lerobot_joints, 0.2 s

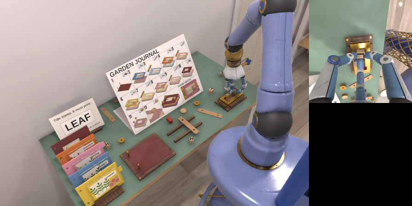R joints 59 27 10 121 -17 40 -163, 269 -299 51, -15 1 -99, -60 80 10, 11, tips 0 -17 146, 16 9 147, -5 2 142. Torso joints 490. Base. Camera 44 602 908, 43 -55 -72, -83 -55 -8
{"j1.pos": 59.2, "j2.pos": 27.4, "j3.pos": 10.0, "j4.pos": 120.7, "j5.pos": -17.4, "j6.pos": 39.5, "j7.pos": -163.1, "grip.pos": 8, "thumb_x.pos": 0.0, "thumb_y.pos": -17.1, "thumb_z.pos": 146.4, "index_x.pos": 16.0, "index_y.pos": 9.4, "index_z.pos": 146.5, "middle_x.pos": -4.8, "middle_y.pos": 2.4, "middle_z.pos": 141.6, "t1.pos": 490.0, "forward.pos": 0.0, "left.pos": 0.0, "turn_left.pos": 0.0}

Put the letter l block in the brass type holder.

{"j1.pos": 64.0, "j2.pos": 25.9, "j3.pos": 13.0, "j4.pos": 124.3, "j5.pos": -18.0, "j6.pos": 33.4, "j7.pos": -163.9, "grip.pos": 0, "thumb_x.pos": 0.0, "thumb_y.pos": -9.5, "thumb_z.pos": 143.0, "index_x.pos": 8.0, "index_y.pos": -1.2, "index_z.pos": 141.5, "middle_x.pos": -4.1, "middle_y.pos": 2.6, "middle_z.pos": 141.8, "t1.pos": 489.3, "forward.pos": 0.1, "left.pos": 0.1, "turn_left.pos": 0.0}
